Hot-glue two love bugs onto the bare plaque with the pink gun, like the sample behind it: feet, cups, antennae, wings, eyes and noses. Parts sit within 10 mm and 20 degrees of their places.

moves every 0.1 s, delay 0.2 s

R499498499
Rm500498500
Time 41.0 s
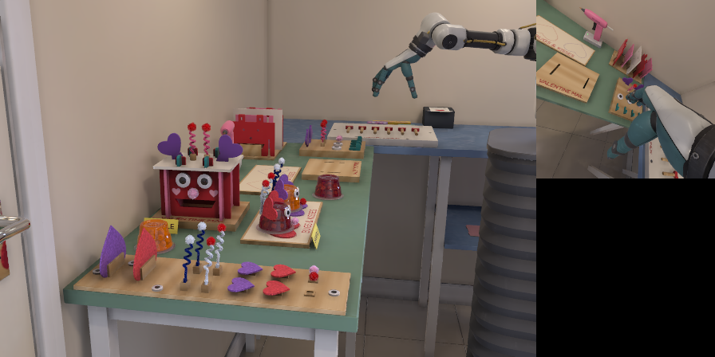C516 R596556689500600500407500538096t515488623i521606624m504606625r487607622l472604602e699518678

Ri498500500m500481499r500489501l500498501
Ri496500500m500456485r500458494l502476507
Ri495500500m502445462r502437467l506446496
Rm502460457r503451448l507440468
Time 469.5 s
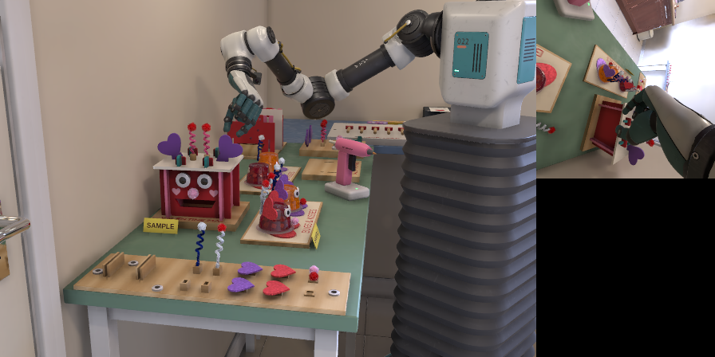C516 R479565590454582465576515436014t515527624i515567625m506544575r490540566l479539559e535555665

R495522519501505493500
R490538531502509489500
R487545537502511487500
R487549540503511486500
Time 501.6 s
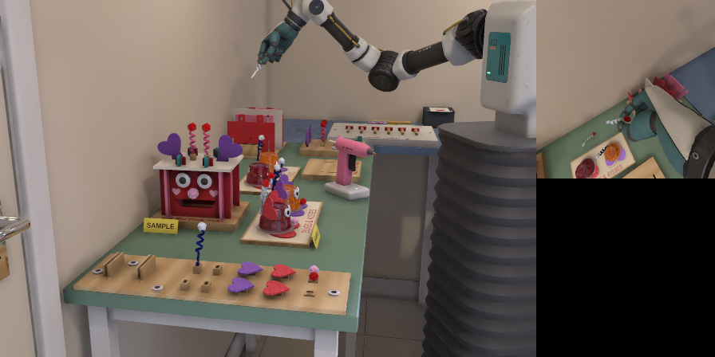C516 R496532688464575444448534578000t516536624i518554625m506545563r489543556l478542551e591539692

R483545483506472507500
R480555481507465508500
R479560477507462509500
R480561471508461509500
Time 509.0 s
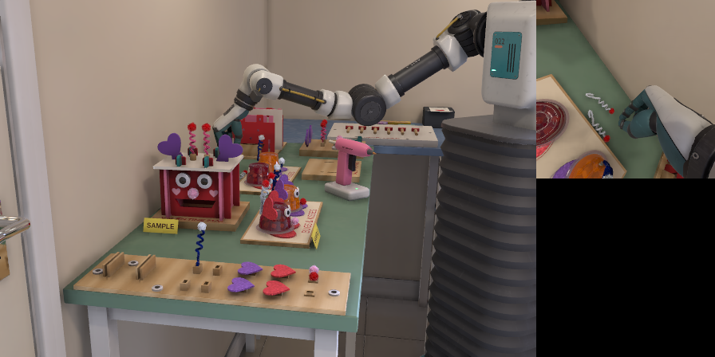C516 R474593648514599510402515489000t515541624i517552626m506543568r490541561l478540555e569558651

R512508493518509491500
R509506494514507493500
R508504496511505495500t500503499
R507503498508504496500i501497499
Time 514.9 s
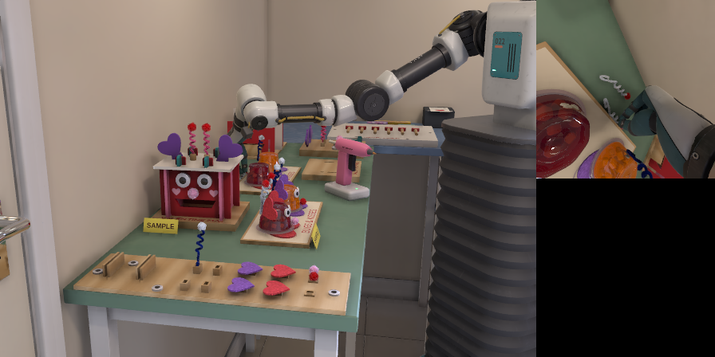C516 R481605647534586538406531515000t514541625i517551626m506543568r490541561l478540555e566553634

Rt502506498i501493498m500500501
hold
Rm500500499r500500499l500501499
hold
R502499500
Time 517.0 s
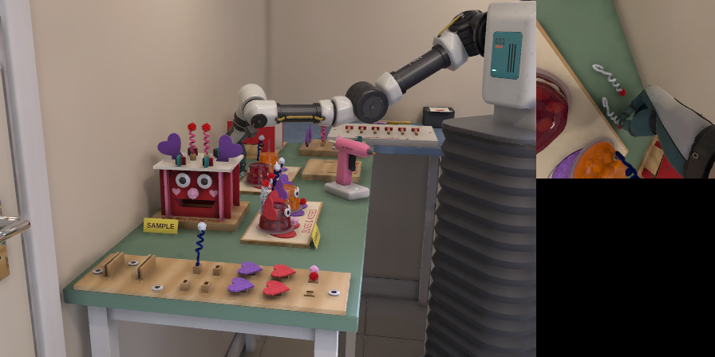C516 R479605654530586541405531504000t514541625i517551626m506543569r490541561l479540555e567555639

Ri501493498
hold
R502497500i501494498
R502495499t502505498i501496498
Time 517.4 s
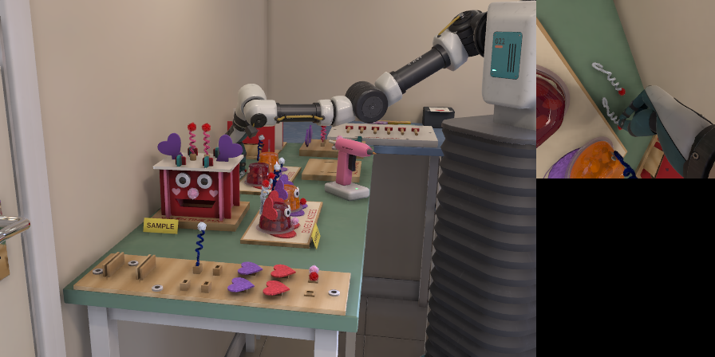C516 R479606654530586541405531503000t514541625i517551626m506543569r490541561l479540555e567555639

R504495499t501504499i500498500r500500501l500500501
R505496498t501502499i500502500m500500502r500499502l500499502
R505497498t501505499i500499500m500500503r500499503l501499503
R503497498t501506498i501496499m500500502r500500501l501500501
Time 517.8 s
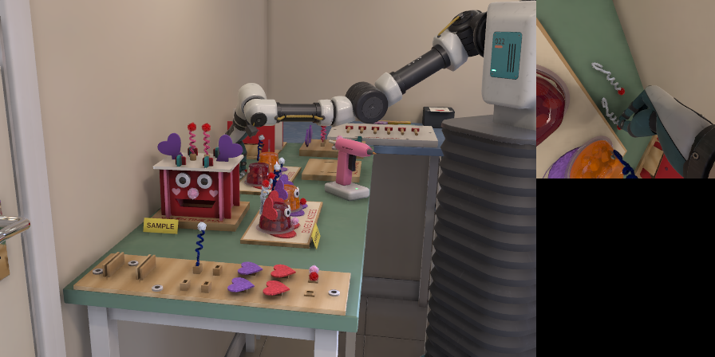C516 R479605654530586541405531503000t514540625i517551626m506543569r490541561l478540555e568556640

Ri501495498m500500499r500501499l500500499
Rr500501498
Rm500500498l500500498
Rt501505499i500495499r500500499
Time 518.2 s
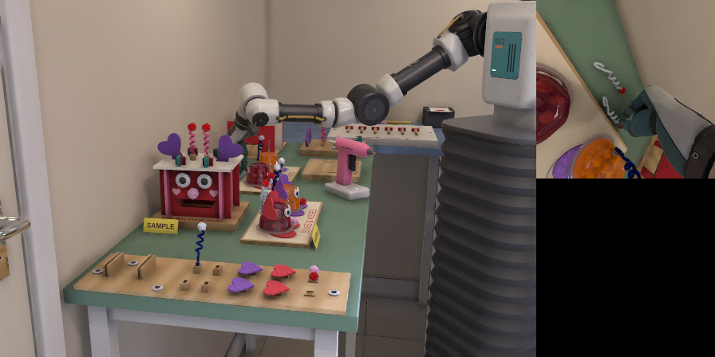C516 R480605654530586541405531503000t514541624i517552626m506543571r490541563l479540557e568557640

R502500499t501505499
R502501499i501494498
Rt502506499
R502500501i501492497
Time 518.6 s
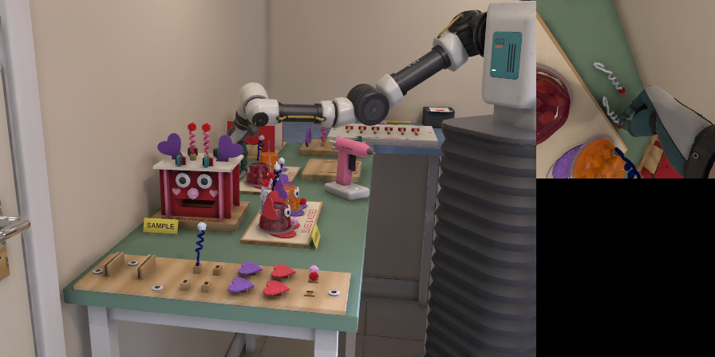C516 R480605654530586541405531503000t514541624i516552626m506543569r490541561l479540555e568557640

R501499503500499500500t502508498
R500499506500497500500t502504499i500501501m500500501r500500501l500500501
R500499509500496500500i500502501m500500503r500499503l500500503
R500500510500496500500m500500504
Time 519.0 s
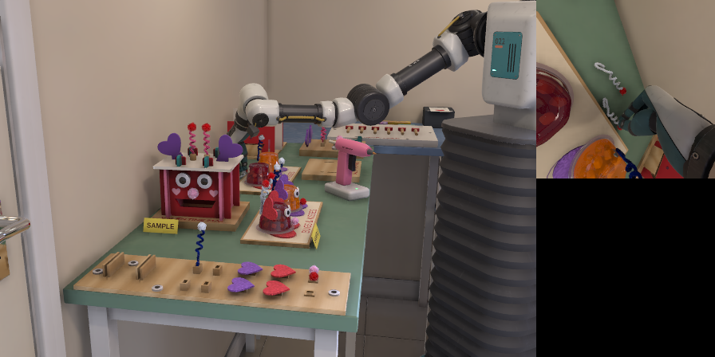C516 R480605654529586542405531503000t513539626i517548625m506543569r490541561l479540555e568557640

R500500510500496500500t502506498i500498499r500499503l501500503
R499499510500495501500t502507498i501495498m500500501r500500501l501500501
R499499510500495501500t502507498m500500499r500500499l500500499
R499499510500495500500t502507498i501494498m500500497r500500498l500500498
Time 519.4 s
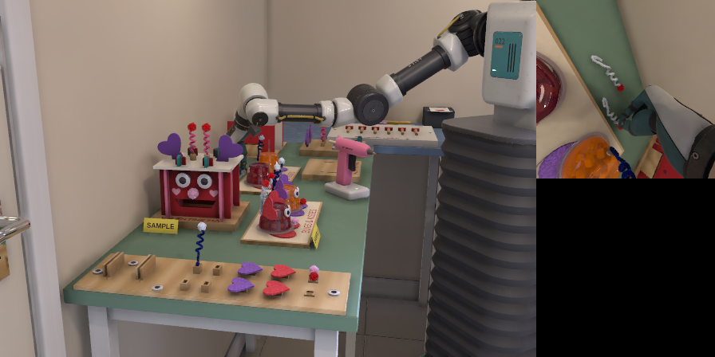C516 R479605657527586543405531498000t513541625i517552626m506543573r490540564l479540558e568557642

R499499510500495500500r500500497l500500498
R499499511500495500500m500500497l500500498
R499499511500495501500t502506498i501495498r499501498
R499498510500495500500
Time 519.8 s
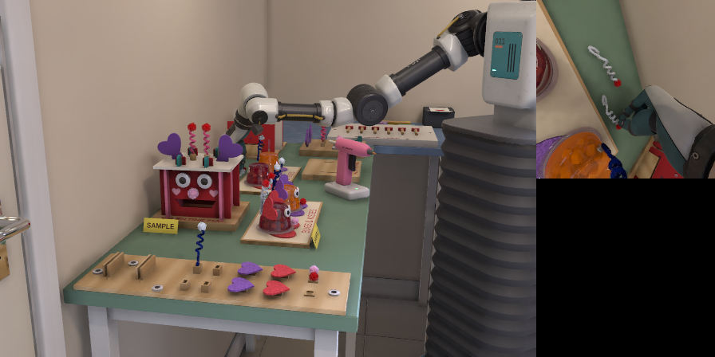C516 R478606661524586545405531492000t514542625i517552626m506543570r491540563l479540557e568558645

R500499509500495500500t501505498
R500499509500496500500
R500499508500496501500
R500499507500497500500i500496499
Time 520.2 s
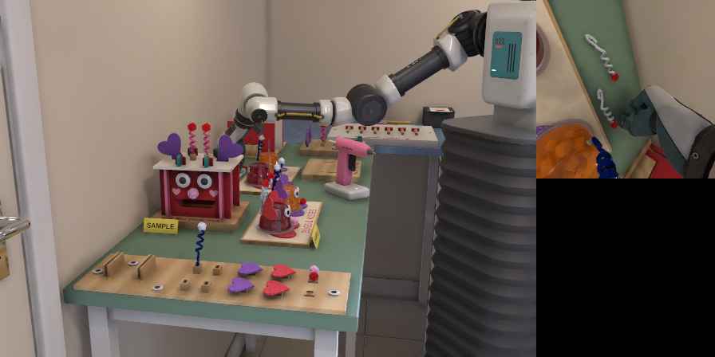C516 R477606665521586546406531486000t514542624i518552625m506543569r490541561l478540556e568558648

R500499505500498500500t501505498
hold
Ri501497499
Rt502505498
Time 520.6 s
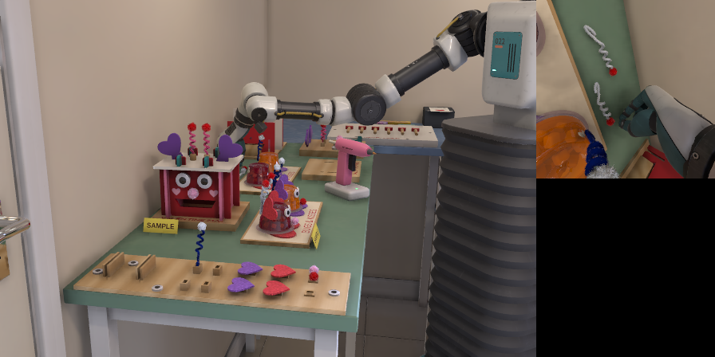C516 R476606668519586547407531482000t513541624i517551625m506543569r490541561l478540556e568558650

R502498500
R502493499499500500500t501502499i501500500
R503484499498499501500t501495500i499507501m500500503r500500502l501500502
R504481499495498502500t501487500i498514501m500500505r500499504l500500503
R506485499490495503500t500486500i497514500m500500505r500499505
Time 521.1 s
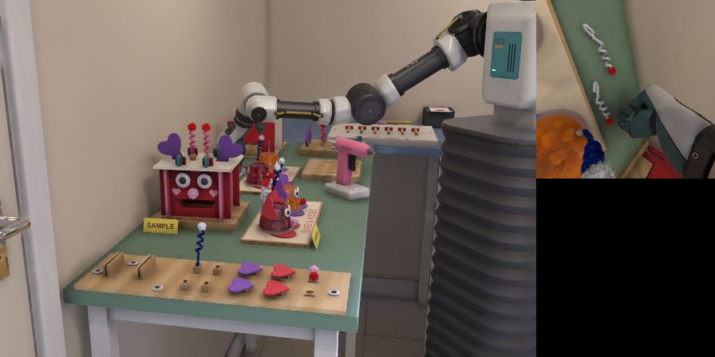C516 R476606668519586547407531481000t514541624i518552626m506543569r490541561l478540556e568558651

R508493498485494504500t500491500r500500502l500500502
R509495499483492505500r500500501
R509497498482492505500
R509496498482492505500
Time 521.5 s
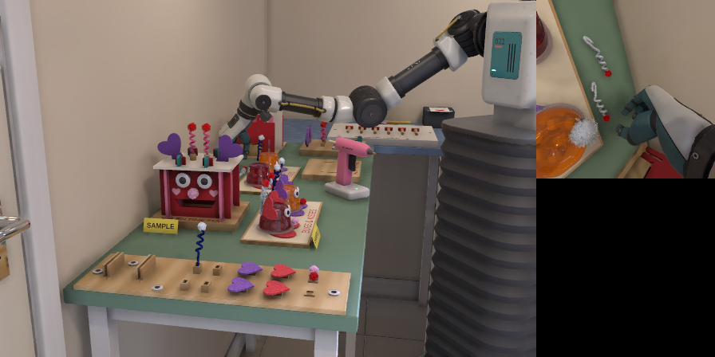C516 R477601667514592537407525473012t514527624i516566626m506543574r490540565l478540559e571561658

R508497497482492505500t500501500
R508497497482492505500
R507500498485493504500
R506504499489496503500
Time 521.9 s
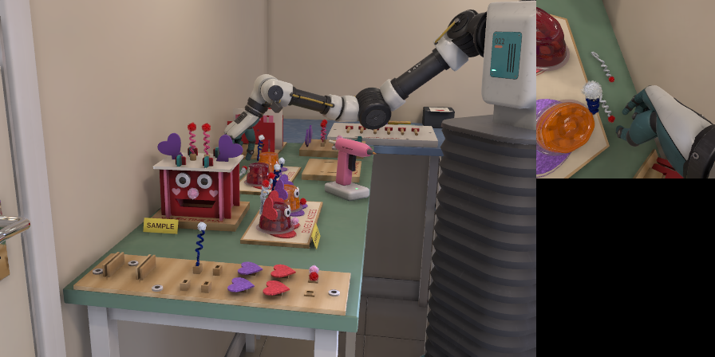C516 R480601666505599517409511459013t515527624i515567626m506543574r490540566l478540559e577564672

R504508499493498502500
R503510499
R502507499
R501503499
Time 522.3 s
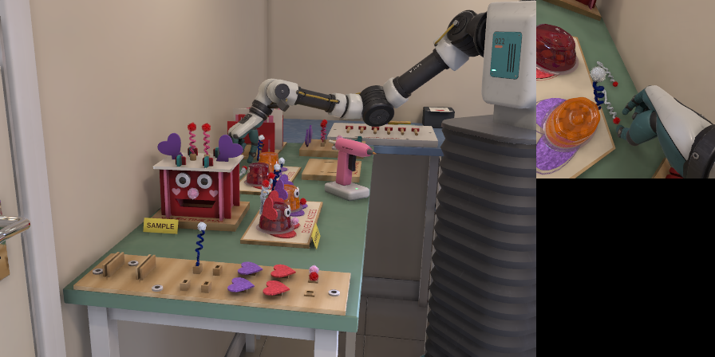C516 R482603665500600501412500452012t515528624i515567626m506543574r490540566l478540559e581564680

hold
hold
Rt500499501i499499500
R502499499t500502500i500496499
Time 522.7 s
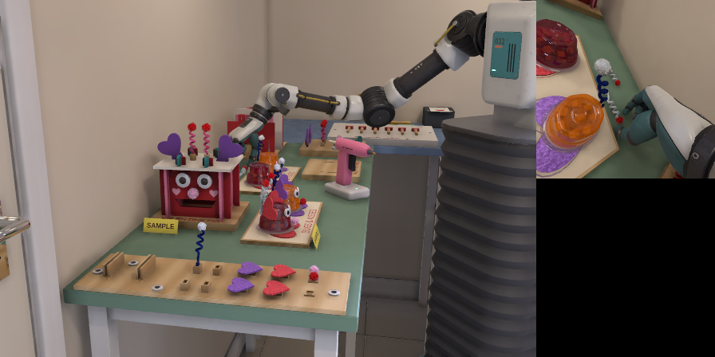C516 R482605665500600500412500452012t515528624i515567626m506543574r490540566l478540559e582564680

R502501499t501513497i502486496m500500498r500501498l501500499
R502502499t501506499i501494499m499500500r500501500l501500500
R501502499t502512496i502489496m500500498r500500498l500500498
Rt500499501i499503501m500500501r500500501l500499501
Rt500503499i500498499m500500498r500500498l500500499
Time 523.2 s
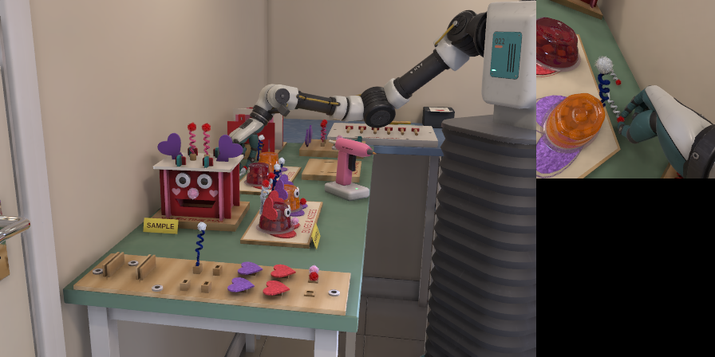C516 R482606665499600500412499452002t515534623i516559624m506543573r490541565l479540559e582564680

Rt501507498i501494498m500500497r500500497l501500497
Rt501506498i501495498l501501497
Rt500504499i500496499m500500497r500500497l501501498
Rt500503500m500500497r500500497l500500498
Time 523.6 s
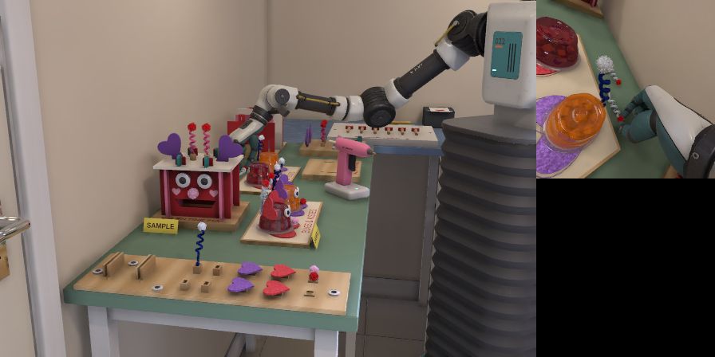C516 R482606665499600500412500452000t515535623i516558624m506543571r490540562l479539556e582564680

Ri500497500m500500497l500500498
Rm500500497r500501497l500500498
R502500500t501504499m500500497l500501498
Ri501496499
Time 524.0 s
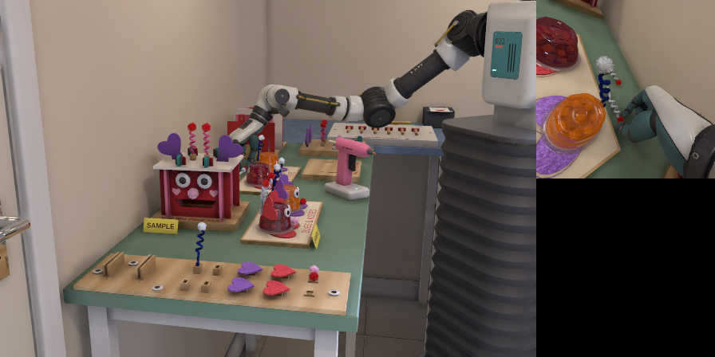C516 R482606664499600500412499452001t515535623i516558624m506544567r490540559l479540553e582564680

Rt501504499m500501498r500501499l500501499
hold
hold
Rt500503499i500497499
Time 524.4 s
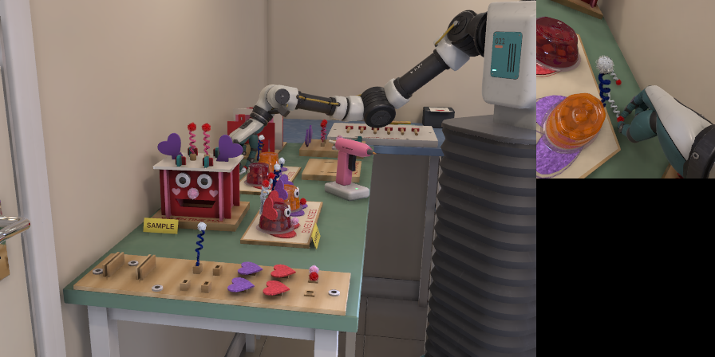C516 R482606665499600500412499452001t515535623i516558624m506544564r490542557l478541552e582564680

Rt500501500i500499500
Rt500499500i500501500
Rt500497500i500503500
hold
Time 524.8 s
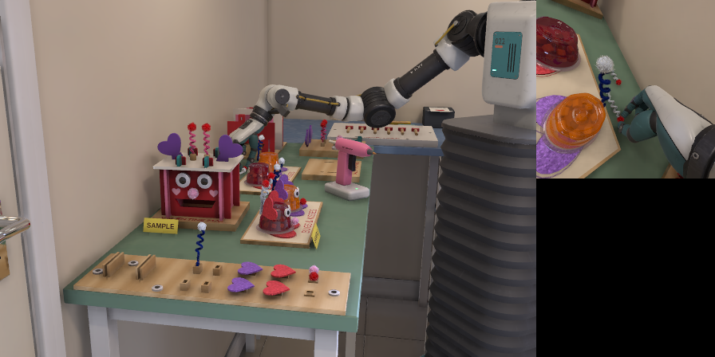C516 R482606665499600500412499452002t515535623i516558624m506545564r490542557l478541552e582564680

hold
Ri500501500
Rt500499500
hold
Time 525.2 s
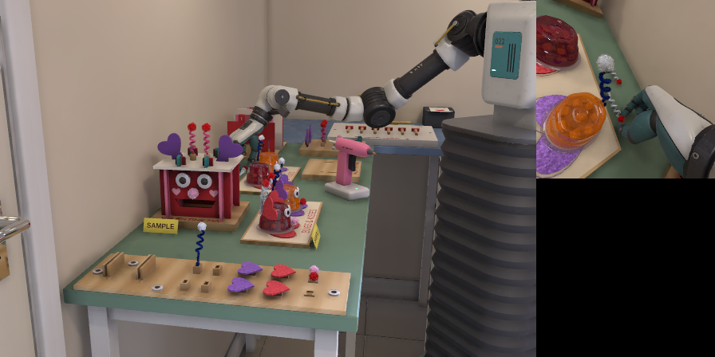C516 R482607665500600500412500452005t515533623i516560624m506545564r490542557l478541552e582565680

hold
Rt500498501i498504501m500499503r500499502l500499502
Rt500502501i499500501m500499510r500498509l501498508
hold
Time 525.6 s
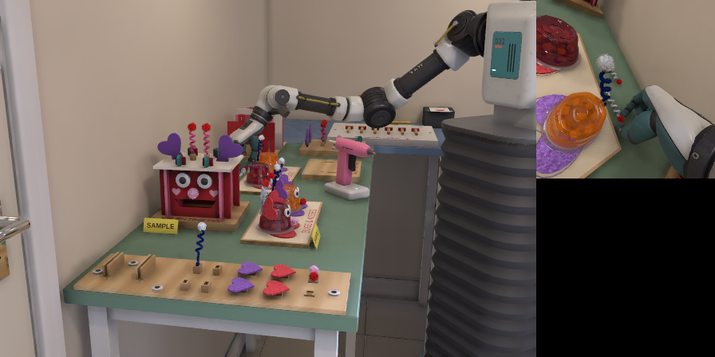C516 R482607665500600500412500452006t515532623i516561624m507544565r490541558l478541552e582565680

Rt500503501i500497501
Rt500504500i500496500
Rt500504500i501495500
Rt500501499i500497499
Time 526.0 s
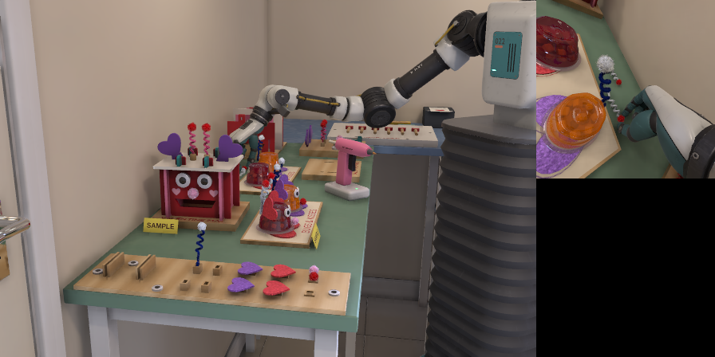C516 R482606665499600500412499452003t515534625i515561626m507543574r490540566l479539560e582564680

Rt500505498i501493498m500500499r500501499l500500499
Rt501507498i501492497m500500497r500500497l500500497
hold
Rm500500497r500500497l501500497
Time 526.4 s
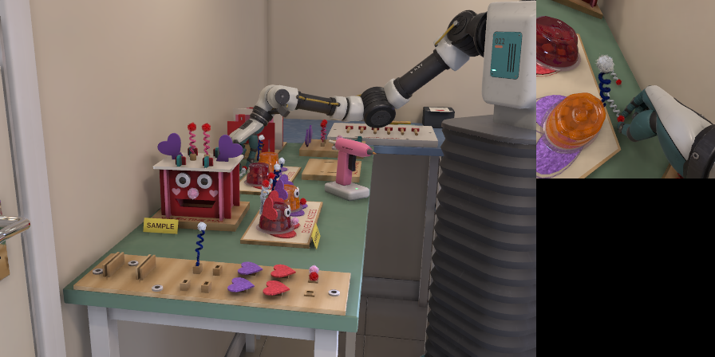C516 R482606665499600500412499452001t515535624i516559625m507544573r490540565l479539559e582564680

Rm500500497r500500497
Rm500500497r500500497l500500498
Rm500500497r500500497l500500498
hold
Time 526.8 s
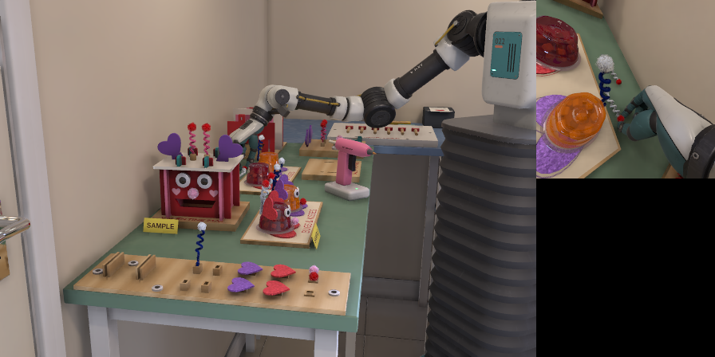C516 R482607665499600500412500452001t515536624i516559625m507544569r490540561l479539555e582564680

Rm500500497r500501498l500501498
R501499500500499500500
R500498502500498500500
R498497505500496500500r499501499l500501499
R497497508500495500500
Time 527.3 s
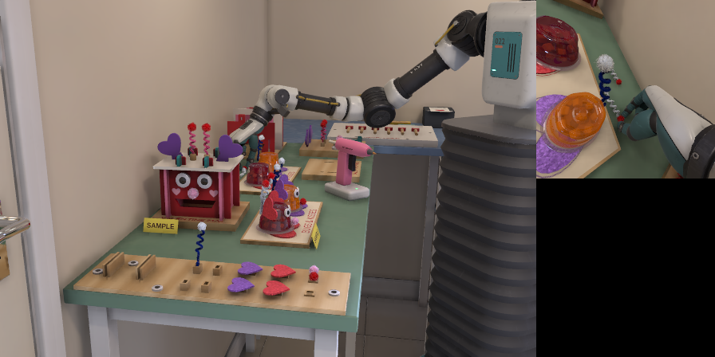C516 R482607665500600500413500452001t515536624i516559625m507544565r491541558l479540553e582564680

R496497509500493500500t500504499i500496499
R496498510500493500500i500497499m500500501r500501501l500499501
R495497510500492500500m500500502r500500502l501499502
R495497510500493500500
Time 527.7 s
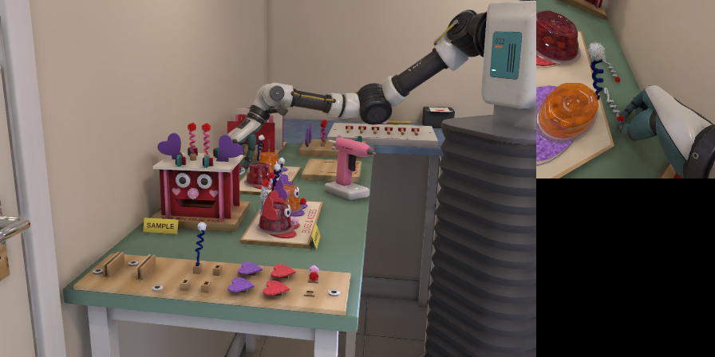C516 R480606668500600500417500444001t515536624i516559625m507544565r490542558l478541552e579561679

R496497510500493501500
R496498511500493501500
R496498511501493500500
R496497509500493500500
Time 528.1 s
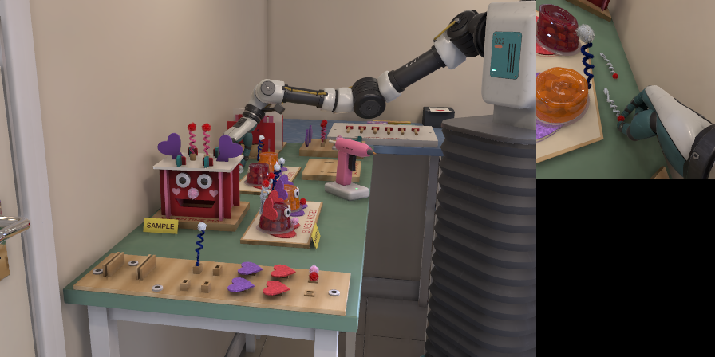C516 R477606673500600500423500437001t515536624i516559625m507544567r490541560l479540554e574556678

R498498506500494500500
hold
hold
hold
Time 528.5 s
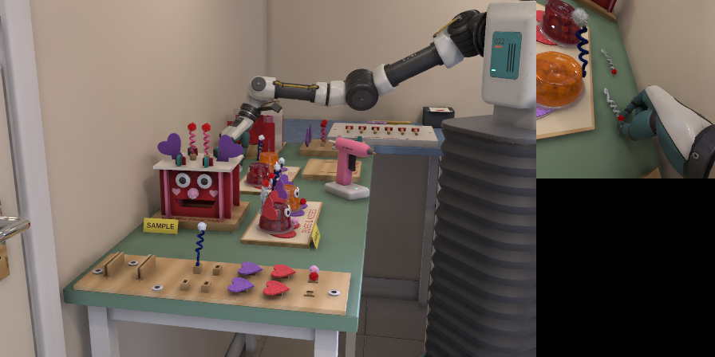C516 R476607675500600500428500431001t515536624i516559625m507544567r490541560l479540554e569551676

hold
Rt500503499m500500501r500500501
R502497499t500501500i500498500
Rt500499500i500501500m500500499r500500499
Rt500498500i500503500m500500499r500500499
Rt500496500i499505500
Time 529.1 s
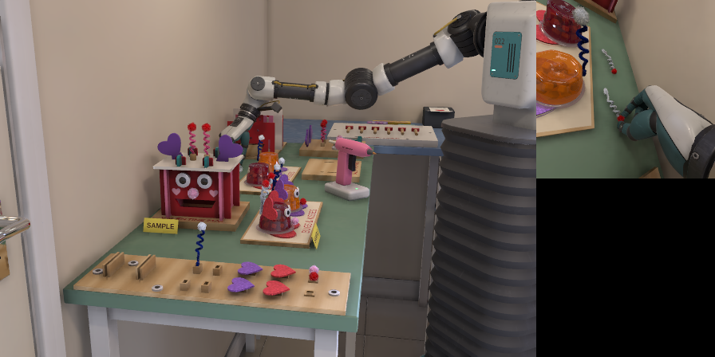C516 R476607675500600500428500431001t515536624i516559625m507544568r490541560l479540554e569550675

Rt500492500i499507500m500500502r500500502l500500502
Rr500499504l500499502
Ri500503500r500499505l500498503
Rm499500502r500499503l500499503
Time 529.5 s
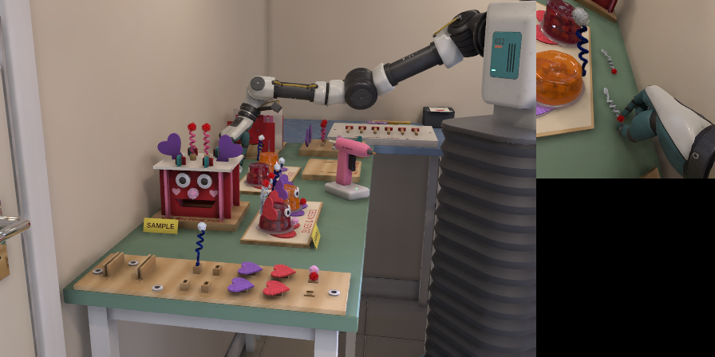C516 R476606675500600500428500431008t515531624i515564625m507544567r490541560l479540555e569550675

Rr500500502
Rm500500502
Rm500500502r500500501l501500501
Rm500500502
R502491499m500500502
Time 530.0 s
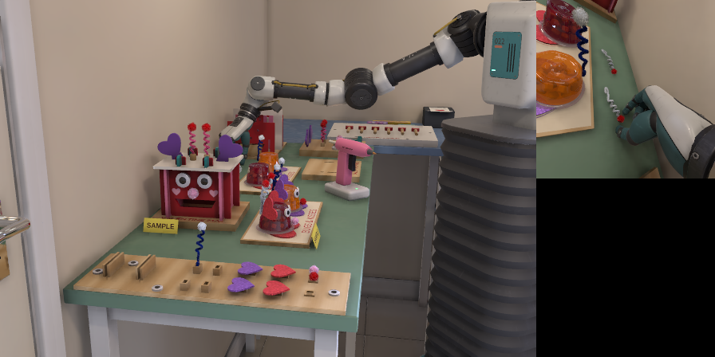C516 R476606675500600500428500431014t515527624i515567625m506544571r490540565l479539559e569550675

R502480499m500500502
R502471499m500500502
R502469499
R503477499
R502486500
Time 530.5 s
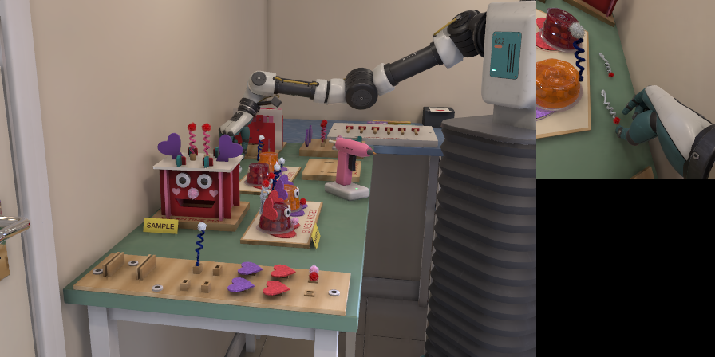C516 R476600675500600500428500431014t515527624i515567625m506543574r490540566l479539559e570550678

hold
hold
hold
hold
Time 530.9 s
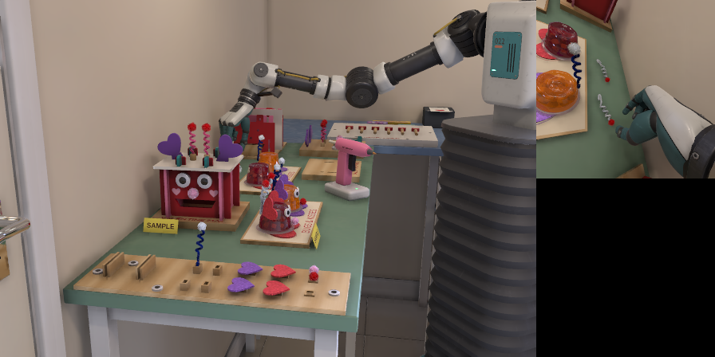C516 R476595676500600500428500431014t515527624i515567625m506543574r490540566l479539559e570549678

R504496499500500499500
R512487499498503496500
R523476499496508493500
R536469496495512489500
R546468491494515486500
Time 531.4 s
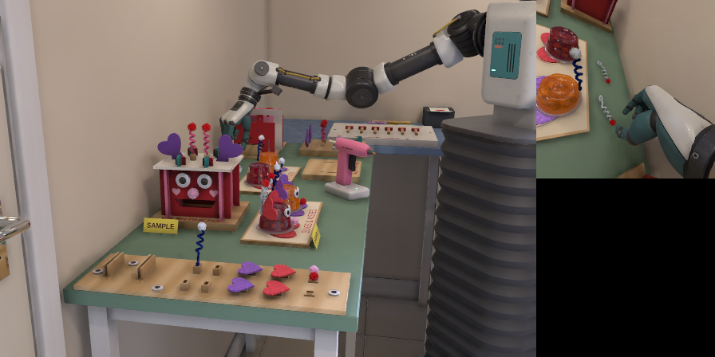C516 R478593675503600498426501433014t515527624i515567625m506543574r490540566l479539559e570549679

R554474484490518482500
R559483477486521479500
R559495468479520479500
R554503460472516481500
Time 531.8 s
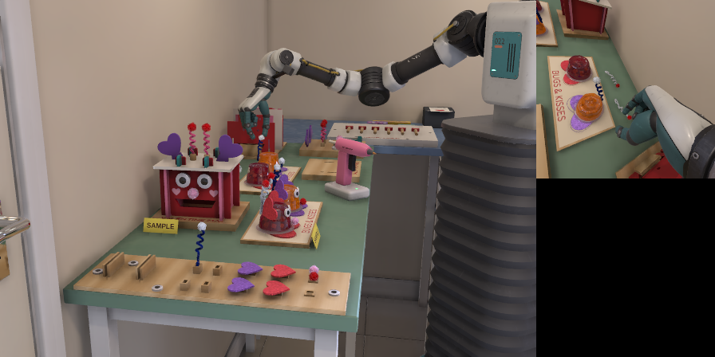C516 R498582670523596483413512451014t515527624i515567625m506543574r490540566l479539559e586549702

R546507456467509489500
R536508456466503498500
R529509457468502506500
R529514456470504510500
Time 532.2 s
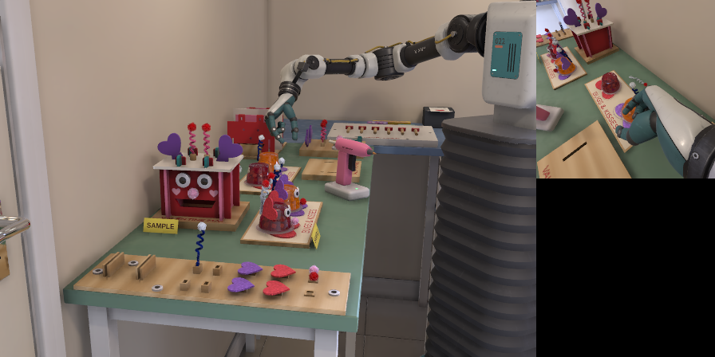C516 R515584655534580451410513459014t515527624i515567625m506544574r490540566l479539559e595535716

R533518456472508510500
R539518453472510503500
R543513451471510495500
R543503450470508487500
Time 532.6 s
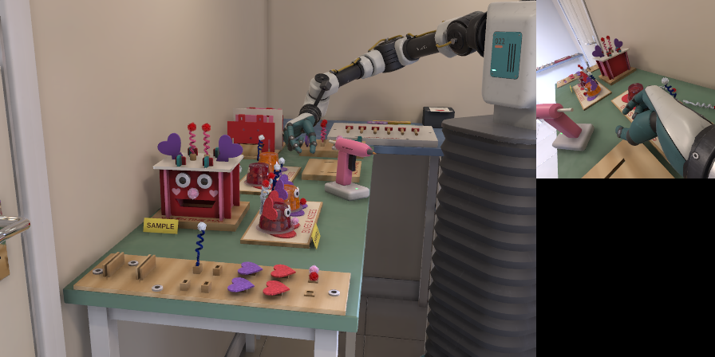C516 R527589637523558422408488464014t515527624i515567625m506544574r490540566l479539559e599528720

R539495452470506484500
R529491462475503485500
R520491473482501490500
R509493486490500494500
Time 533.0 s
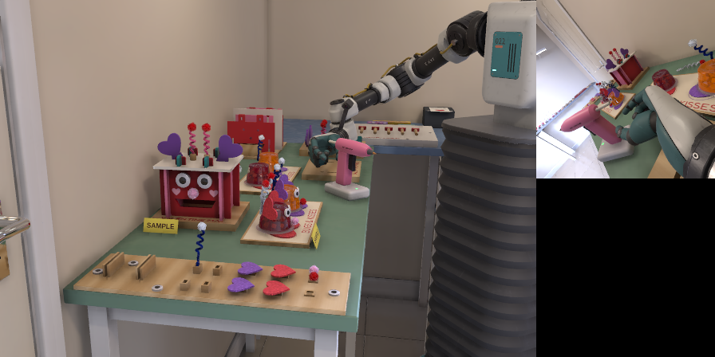C516 R543589618520521404403492478014t515527624i515567625m506544574r490540566l479539559e610547717

R503497494
hold
hold
hold
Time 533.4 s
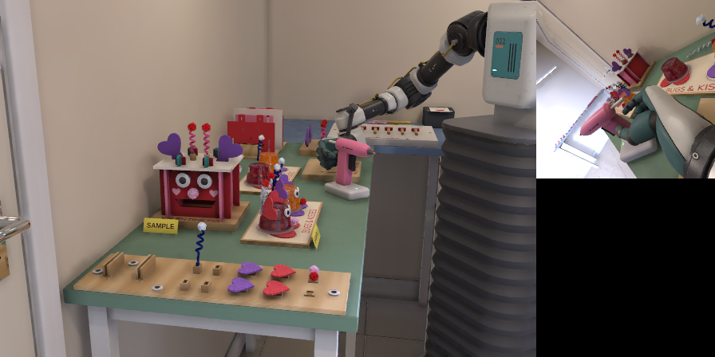C516 R546587614521507402402497479014t515527624i515567625m506544574r490540566l479539559e615556714

hold
hold
R499500498
R499500497
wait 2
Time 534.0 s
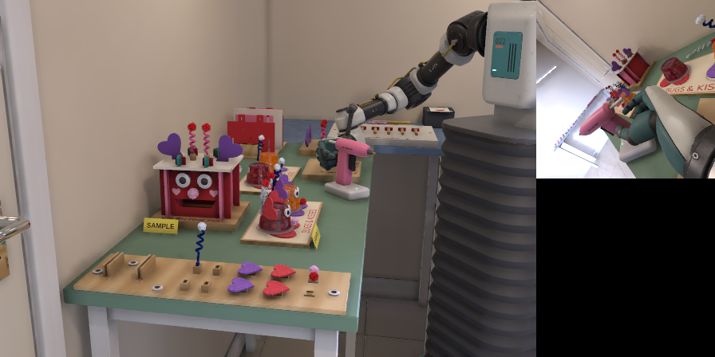C516 R546587613521507402402497479014t515527624i515567625m506544574r490540566l479539559e616557714

R500499499
hold
Rt500499500i500501500
Rt500493502i500509502m499501506r500499503l500500501
Rt500480502i501522502m498509529r500498518l501498510
Rt500469500i504530500m497536547r497518546l499505533
